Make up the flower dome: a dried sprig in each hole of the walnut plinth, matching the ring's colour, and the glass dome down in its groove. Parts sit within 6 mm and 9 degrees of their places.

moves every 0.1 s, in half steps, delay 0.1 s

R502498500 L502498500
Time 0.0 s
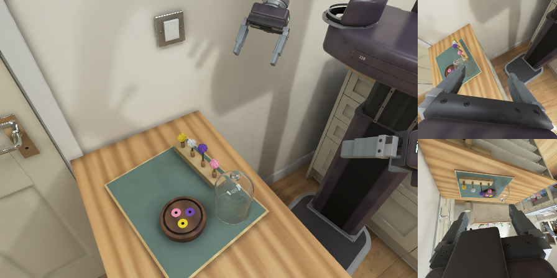C546 R524592415464573442587505452094e559483440 L563591327471573562593537500094e605488314

hold
Re511504493 Le500500498
R502498502500500500460e517504488
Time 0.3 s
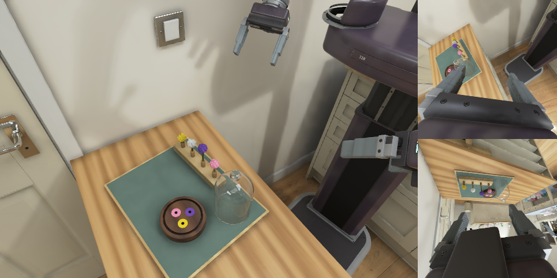C546 R524592415464573442587505452080e559483440 L563591327471573562593537500094e605488314

R502500502506502497460e515498483
R502502502514504495471e516488474
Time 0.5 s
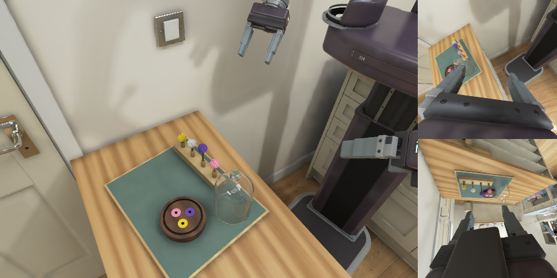C546 R524592415465575445587505451040e561483438 L563591327471573562593537500094e605488314

R498508504529506487500
R494514505546510480500
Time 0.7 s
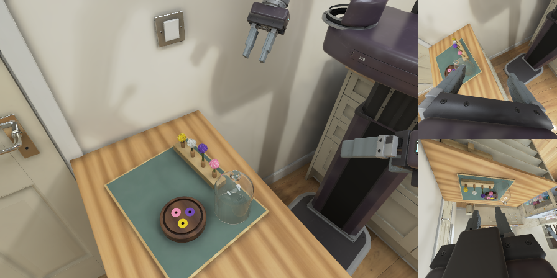C546 R524593416466580451586505450035e563481434 L563591327471573562593537500094e605488314

R486518503556510477500
R480520502556506479500 L502500500
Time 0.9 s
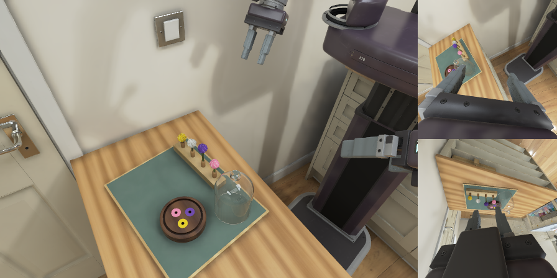C546 R522595416472591469585508448035e563478428 L563591327471573562593537500094e605488314

R476522500555500481500
R467526495544480494500
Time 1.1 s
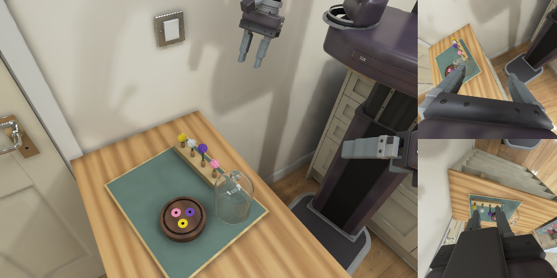C546 R520597416479597488585512449035e555476423 L564591327470573562593537500094e605488314

R459530486531452509500
R450532478522432518500
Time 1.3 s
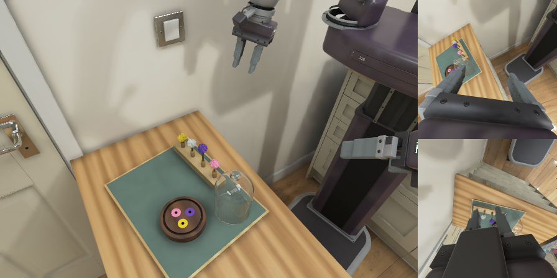C546 R515601414479598496592518464035e551479419 L563591327471573562593537500094e605488314

R447536473516426521500
R439544467514424523500
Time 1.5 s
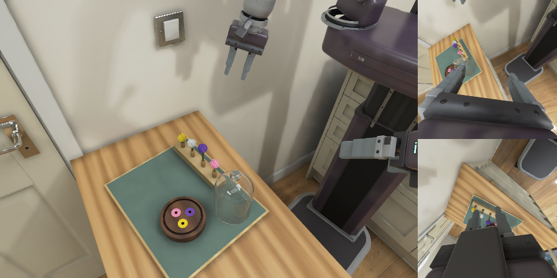C546 R508606410472596496596528497035e551485418 L564591327470573562593537500094e605488314

R428552462516422525500
R420558461518424524500
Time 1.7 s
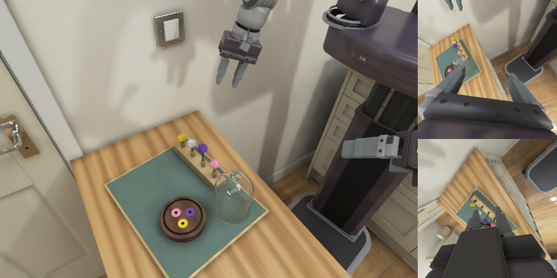C546 R502610407467594494592534518035e551494417 L564591327470573561593537500094e605488314

R418558459520426524500
R439544469518442520500
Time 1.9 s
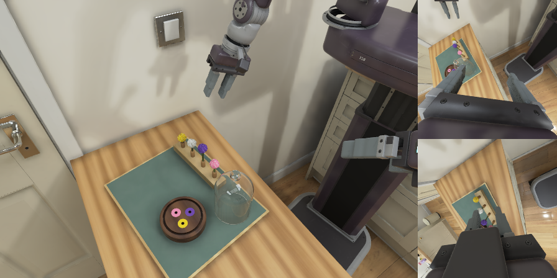C546 R493617403461592492581538544035e549504416 L563591327470573562593537500094e605488314

R466524483511464515500
R483510493507478509500
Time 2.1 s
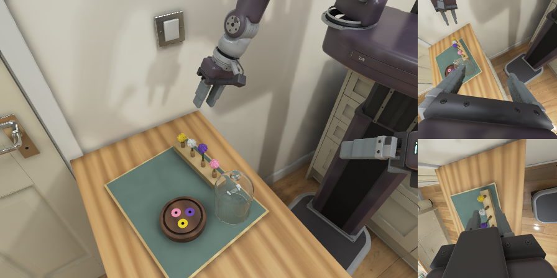C546 R488620400457590491571540558035e549509415 L563591327471573562593537500094e605488314

R490506495505482508500
R490510495505484508500e486512497
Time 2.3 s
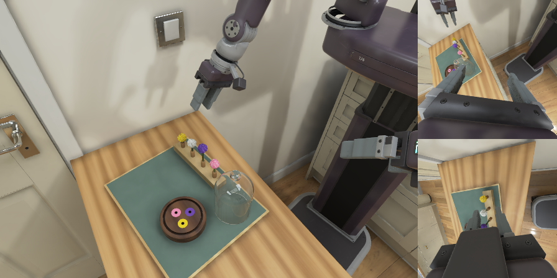C546 R487621400456589490568540562035e549511415 L564591327470573562593537500094e605488314

R487512493505484508500e480508496
R483514489505480508500e475510494
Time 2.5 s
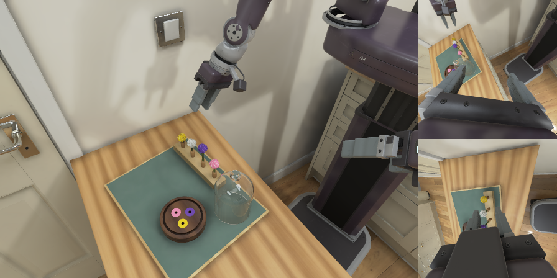C546 R485622399454588490562540567035e548512415 L563591327471573562593537500094e605488314

R485514487505480508500e479514494
R485514493505484508500e479514494
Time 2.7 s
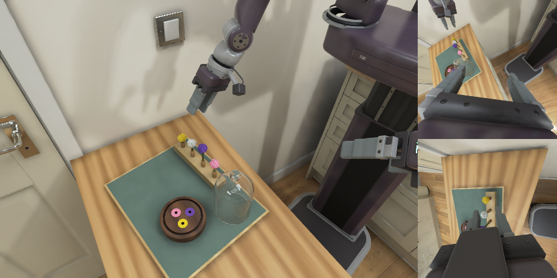C546 R483624398453587488556540572035e545513414 L563591327471573562593537500094e605488314

R477534490505488506500e455528488
R469562487504490504500e434548482
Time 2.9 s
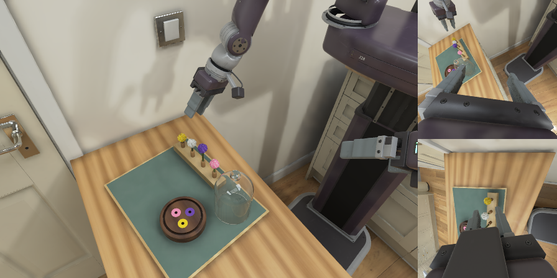C546 R480628397452587488553540575035e541516413 L564591327470573561593538500094e605488314

R471568489502494502500e446558485 Le502502500
R481554494
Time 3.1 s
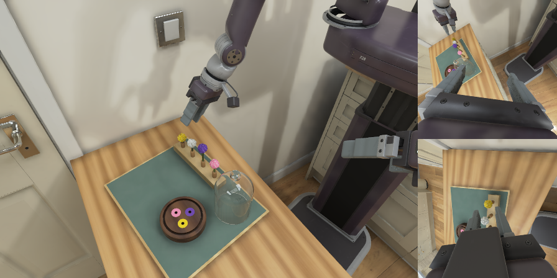C546 R478634396452587488551539576035e535522411 L563591327470573562593537500094e605488314

R494530499
R500512500
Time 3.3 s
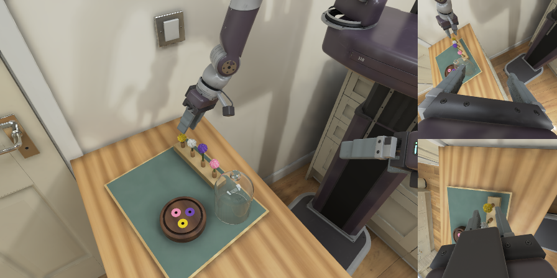C546 R476638396452587488551539576035e533526411 L563591327471573562593537500094e605488314

hold
hold
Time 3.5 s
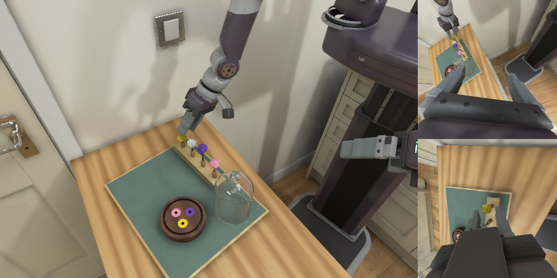C546 R476639396452587487551539576035e533526411 L563591327471573562593537500094e605488314

hold
hold
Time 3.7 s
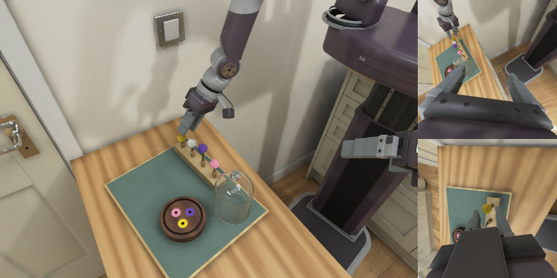C546 R476639396452587487551540576035e533526411 L563591327471573562593537500094e605488314

hold
hold
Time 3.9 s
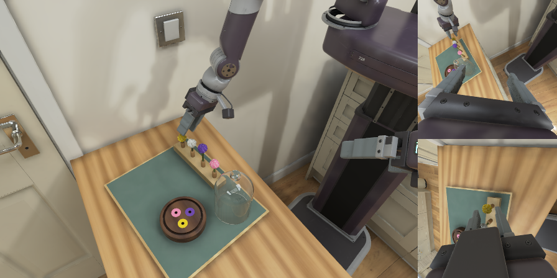C546 R476639395452587487551539576035e533526411 L563591327471573562593537500094e605488314

R504496502
hold
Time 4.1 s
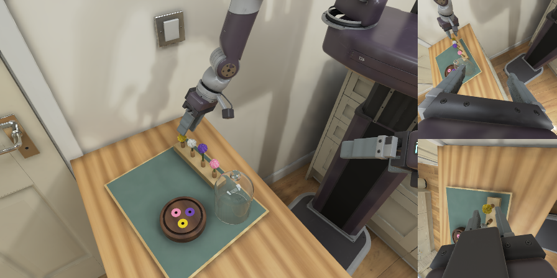C546 R476639396452587487551540576035e533526411 L563591327471573562593537500094e605488314

R504496502
hold
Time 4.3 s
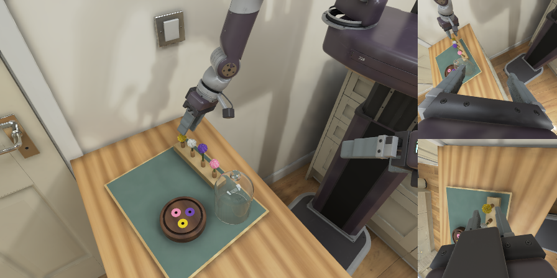C546 R476638396452587487551540576035e533526411 L563591327471573562593537500094e605488314

hold
R494508499
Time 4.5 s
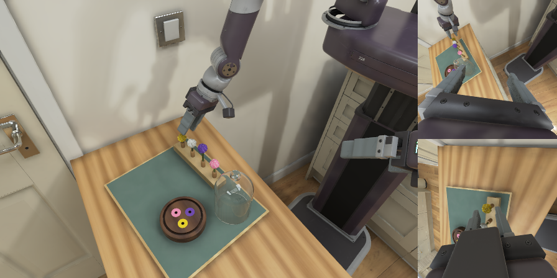C546 R476638396452587487551540576035e533526411 L563591327471573562593537500094e605488314

R486520497
R482532496
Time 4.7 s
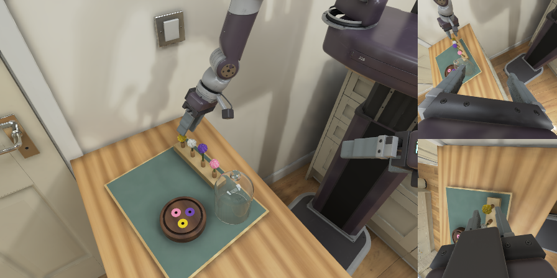C546 R475640395452587487551540576035e532528410 L563591327471573562593537500094e605488314

R482536496500500502497
R488524497500500502496
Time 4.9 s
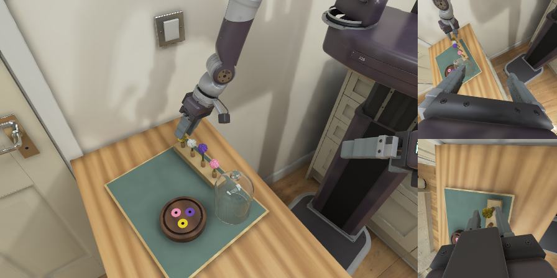C546 R472645395452587488551540576032e530532410 L563591327471573562593537500094e605488314

R496510498500500500497
R500500500
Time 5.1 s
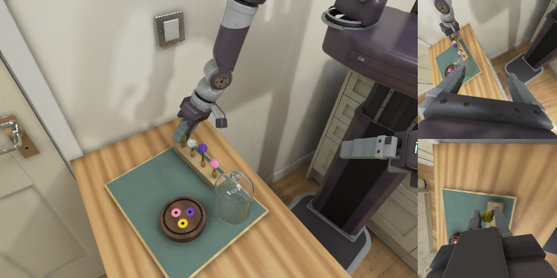C546 R472646395452587488551539576029e529534410 L563591327471573562593537500094e605488314

R502498502498500500497
hold
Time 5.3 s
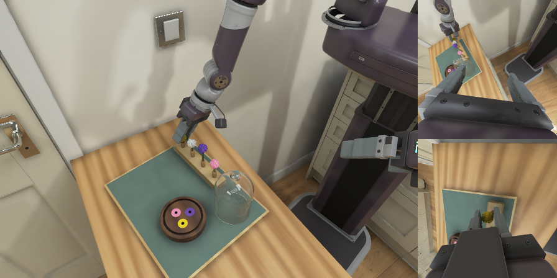C546 R472646395452587487551540576027e529534410 L563591327471573562593537500094e605488314

R502498500500500500497
hold
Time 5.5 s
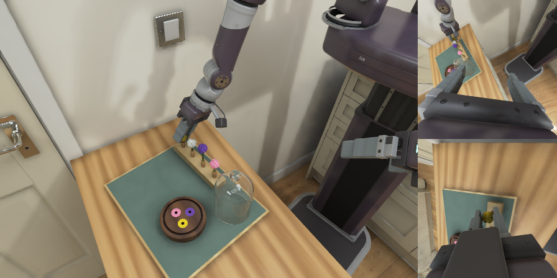C546 R472646395452587487551540576027e529534410 L563591327471573562593537500094e605488314

hold
R502490502
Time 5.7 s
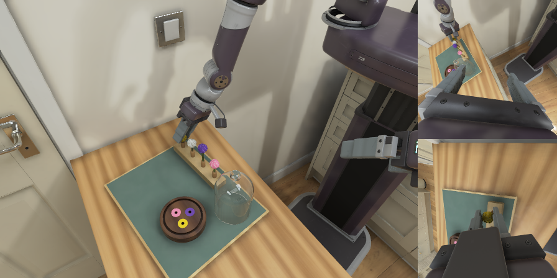C546 R472646394452587487551540576026e529534410 L563591327471573562593537500094e605488314

R502480502
R502468500
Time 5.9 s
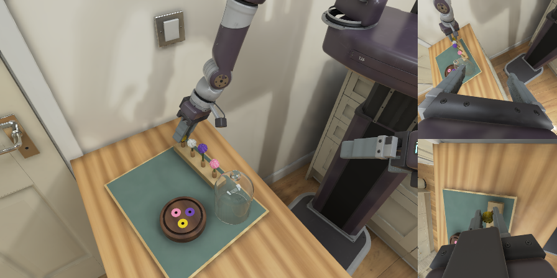C546 R472644395452587487551540576026e530532410 L563591327471573562593537500094e605488314

R502458498
R503444484500496500500
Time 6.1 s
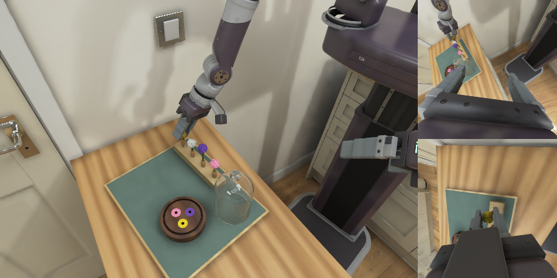C546 R472640394452587487551540576026e531529410 L563591327471573562593537500094e605488314

R505436465500492500500
R506456433500484500500
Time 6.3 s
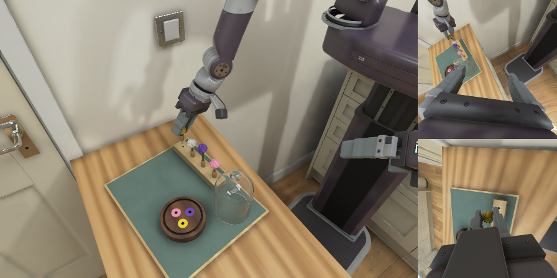C546 R472632390452586485548540578026e533524409 L563591327471573562593537500094e605488314

R508482405500478500500
R508498389500474500500
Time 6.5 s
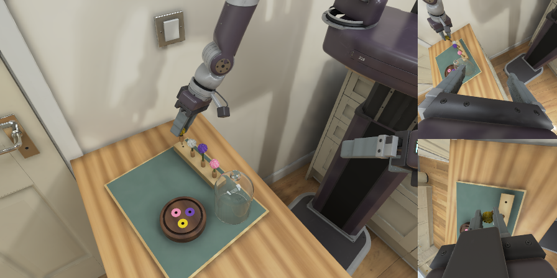C546 R472632379454587482541540582026e533523405 L563591327471573562593537500094e605488314

R510502385500474500500
R512502384500474500500e492512438
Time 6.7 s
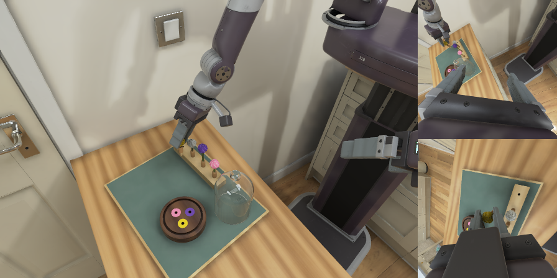C546 R473632368455587478534539586026e533524400 L563591327471573562593537500094e605488314

R514502384498476500500e484506433 Le496498496
R514502384498476500500e482506429 Le498500500
